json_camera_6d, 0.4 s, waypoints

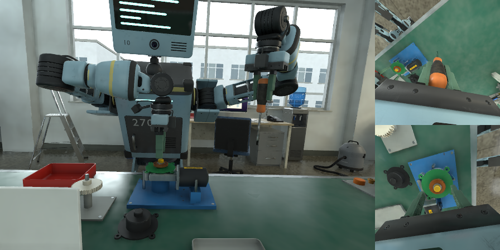R -86 84 610, -4 99 14, -3 -14 99, 64. L 226 -87 571, -5 99 16, 72 14 -68, 29. Base. Camera 318, 4 -99 -15
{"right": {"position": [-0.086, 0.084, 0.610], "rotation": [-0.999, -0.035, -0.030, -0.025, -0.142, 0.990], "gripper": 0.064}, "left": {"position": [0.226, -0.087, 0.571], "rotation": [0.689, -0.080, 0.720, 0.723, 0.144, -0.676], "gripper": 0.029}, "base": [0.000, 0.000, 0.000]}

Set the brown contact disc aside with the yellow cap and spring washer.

{"right": {"position": [-0.087, 0.095, 0.612], "rotation": [-0.999, -0.033, -0.033, -0.028, -0.144, 0.989], "gripper": 0.058}, "left": {"position": [0.226, -0.088, 0.571], "rotation": [0.689, -0.080, 0.720, 0.723, 0.143, -0.676], "gripper": 0.000}, "base": [0.000, 0.000, 0.000]}
